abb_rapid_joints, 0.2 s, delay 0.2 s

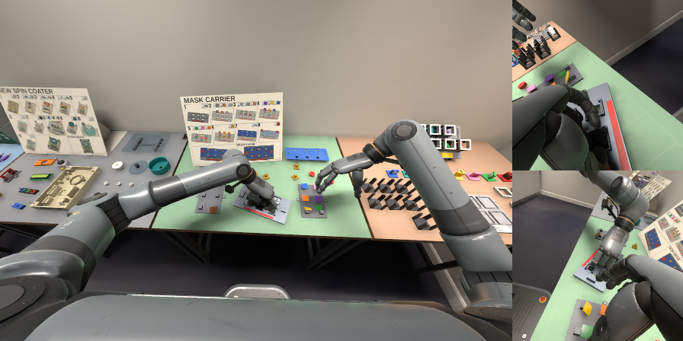R joints 12 51 -2 113 98 -101 -34, 425 -256 143, -36 5 -93, 20 98 -3, 96, tips 17 -13 122, 29 106 123, 6 107 125, -18 107 121. L joints 41 38 -59 104 82 -67 -35, 428 -8 12, -18 6 -98, 14 99 4, 15, tips 17 -25 107, 26 -68 109, 6 -44 75, -13 -40 67. Torso joints 719. Base. Camera 125 2 618, 62 2 -78, 3 -100 0
T_ROB_R: MoveAbsJ [11.9,51.0,-2.4,112.7,97.8,-101.4,-34.4], vmax, fine, tool0;
T_ROB_R: g_MoveTo 96.0;
T_ROB_R: Set_thumb [16.9,-12.7,121.9];
T_ROB_R: Set_index [29.1,106.0,123.5];
T_ROB_R: Set_middle [5.6,107.0,124.6];
T_ROB_R: Set_ring [-18.0,106.8,121.1];
T_ROB_L: MoveAbsJ [40.9,37.9,-59.0,103.8,82.4,-66.8,-35.1], vmax, fine, tool0;
T_ROB_L: g_MoveTo 15.1;
T_ROB_L: Set_thumb [17.2,-24.6,107.4];
T_ROB_L: Set_index [25.9,-68.4,108.7];
T_ROB_L: Set_middle [5.6,-44.1,74.8];
T_ROB_L: Set_ring [-13.1,-40.5,66.6];
Set_torso [719.3];
Set_base [0.0,0.0,0.0];

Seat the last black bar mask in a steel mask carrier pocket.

T_ROB_R: Set_thumb [16.8,-12.7,121.9];
T_ROB_L: MoveAbsJ [40.9,37.9,-59.1,103.7,82.3,-66.7,-35.1], vmax, fine, tool0;
T_ROB_L: g_MoveTo 8.0;
T_ROB_L: Set_thumb [17.2,-29.7,107.4];
T_ROB_L: Set_index [24.9,-63.4,108.7];
T_ROB_L: Set_middle [5.6,-44.3,74.8];
T_ROB_L: Set_ring [-13.2,-40.4,66.7];
